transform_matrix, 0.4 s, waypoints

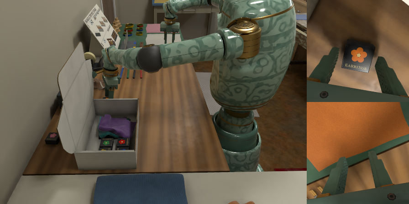R 418 -368 113, 0 -1 -100, -100 1 0, 35. L 623 179 29, 14 10 -99, 55 -84 -1, 60. Base. Camera 224 1051 648, 17 -81 -57, -98 -20 0
right matrix: -0.015 -1.000 0.003 0.418 -1.000 0.015 -0.009 -0.368 0.009 -0.003 -1.000 0.113; gripper: 0.035
left matrix: 0.825 0.548 0.139 0.623 0.539 -0.837 0.098 0.179 0.170 -0.006 -0.985 0.029; gripper: 0.060
base: 0.000 0.000 0.000

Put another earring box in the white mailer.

right matrix: -0.015 -1.000 0.002 0.418 -1.000 0.015 -0.009 -0.368 0.009 -0.002 -1.000 0.113
left matrix: 0.826 0.546 0.143 0.623 0.537 -0.838 0.098 0.179 0.173 -0.004 -0.985 0.021
